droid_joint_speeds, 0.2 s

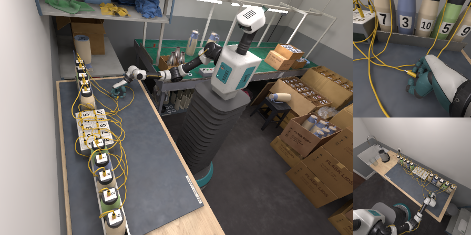R joints 20 30 79 41 -55 25, 572 -399 11, 20 44 -88, 91 -40 1, 9, tips 18 30 106, 18 64 107, 6 44 74, -10 40 66, -21 39 60. Torso joints 427. Base. Camera 962 549 870, -54 -49 -68, -79 57 21

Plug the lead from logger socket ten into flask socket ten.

[-0.02, -0.01, -0.06, 0.02, 0.07, -0.05, 0.91, 0.000, 0.000, 0.000, 0.000, 0.000, 0.000, 0.000, 0.000, 0.000, 0.000, 0.000, 0.000, 0.000, 0.000, 0.000, 0.000, 0.000, 0.000, 0.00]
